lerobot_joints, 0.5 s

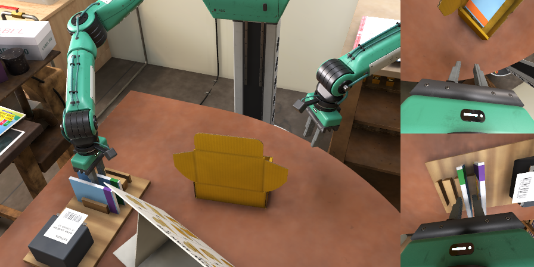R joints 69 31 -81 56 76 -78 -59, 739 -305 110, 0 0 -100, 99 -11 0, 25. L joints 91 59 -110 111 89 -64 -5, 532 281 202, 2 -17 -99, -83 -56 8, 32. Torso joints 705. Base. Camera 1429 283 1011, -70 -26 -67, -29 96 -7
{"right_j1.pos": 69.0, "right_j2.pos": 31.3, "right_j3.pos": -81.2, "right_j4.pos": 56.4, "right_j5.pos": 76.2, "right_j6.pos": -78.3, "right_j7.pos": -58.6, "right_grip.pos": 23, "left_j1.pos": 91.4, "left_j2.pos": 58.9, "left_j3.pos": -109.7, "left_j4.pos": 110.6, "left_j5.pos": 89.2, "left_j6.pos": -64.1, "left_j7.pos": -5.2, "left_grip.pos": 29, "t1.pos": 704.7, "forward.pos": 0.0, "left.pos": 0.0, "turn_left.pos": 0.0}

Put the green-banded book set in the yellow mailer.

{"right_j1.pos": 68.5, "right_j2.pos": 31.2, "right_j3.pos": -80.9, "right_j4.pos": 55.9, "right_j5.pos": 76.2, "right_j6.pos": -77.7, "right_j7.pos": -59.1, "right_grip.pos": 0, "left_j1.pos": 91.4, "left_j2.pos": 58.9, "left_j3.pos": -109.7, "left_j4.pos": 110.6, "left_j5.pos": 89.2, "left_j6.pos": -64.1, "left_j7.pos": -5.2, "left_grip.pos": 29, "t1.pos": 704.7, "forward.pos": 0.1, "left.pos": -0.1, "turn_left.pos": 0.0}
